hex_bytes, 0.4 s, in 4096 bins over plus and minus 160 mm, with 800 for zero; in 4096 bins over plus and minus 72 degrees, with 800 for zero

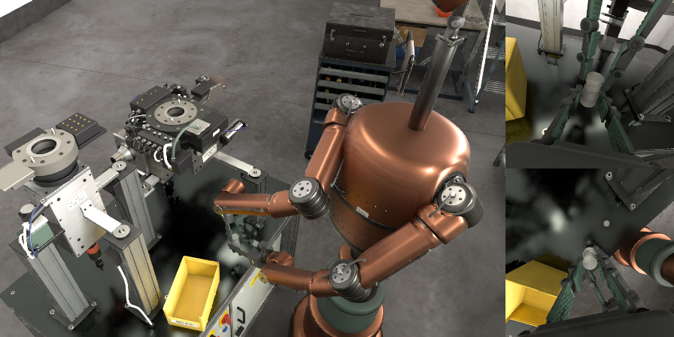R -60 1309 974, 0 100 0, 89 0 46, 30. L -53 1364 968, -67 41 62, 68 0 73, 36. Camera 1457, 1 69 72, 100 -1 0

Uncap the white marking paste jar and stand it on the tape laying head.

7FE7FA792800800800FFF800800800800800800CE3
